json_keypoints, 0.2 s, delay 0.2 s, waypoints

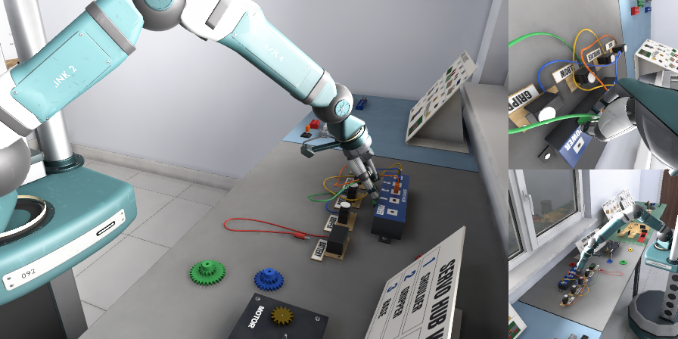R 508 520 64, 57 -14 -81, -13 96 -25, 2, tips 15 35 124, 16 60 126, 7 44 65. Base. Camera 636 -205 452, -46 77 -44, 86 52 1
{"arm": {"points": [439.4, 536.1, 161.5, 509.4, 509.4, 67.2, 506.6, 530.1, 61.7], "thumb": [15.5, 35.4, 124.1], "index": [15.5, 59.9, 125.9], "middle": [6.9, 44.1, 64.9]}, "base": [0.0, 0.0, 0.000]}

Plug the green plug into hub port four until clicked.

{"arm": {"points": [425.3, 510.6, 144.0, 516.7, 506.3, 65.7, 514.1, 526.1, 64.2], "thumb": [15.5, 41.4, 123.1], "index": [16.5, 51.9, 123.9], "middle": [6.9, 44.1, 65.1]}, "base": [0.1, 0.0, -0.001]}
